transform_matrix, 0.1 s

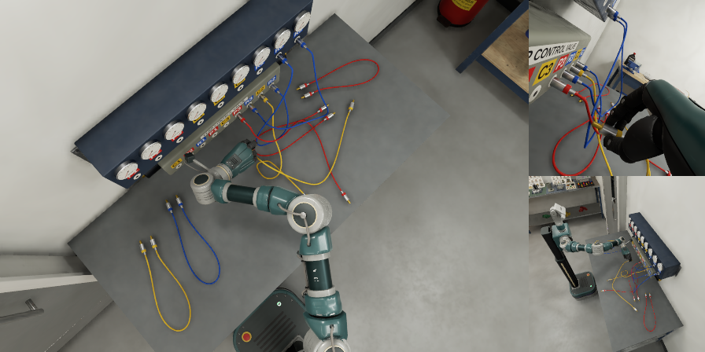R 623 -415 174, 10 -54 -84, -5 -84 54, 10, tips 15 32 125, 23 56 126, 6 57 125, -10 43 56, -22 42 51. Base. Camera 327 -207 1322, 16 -15 -97, -69 -72 0
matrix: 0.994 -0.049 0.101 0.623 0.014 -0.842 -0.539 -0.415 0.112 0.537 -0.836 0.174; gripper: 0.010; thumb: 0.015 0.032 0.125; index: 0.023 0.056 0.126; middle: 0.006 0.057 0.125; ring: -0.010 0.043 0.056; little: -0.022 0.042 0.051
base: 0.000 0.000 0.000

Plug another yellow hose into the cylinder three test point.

matrix: 0.993 -0.048 0.107 0.631 0.017 -0.842 -0.539 -0.414 0.116 0.537 -0.836 0.170; gripper: 0.000; thumb: 0.019 0.064 0.112; index: 0.021 0.040 0.119; middle: 0.005 0.044 0.119; little: -0.021 0.041 0.052
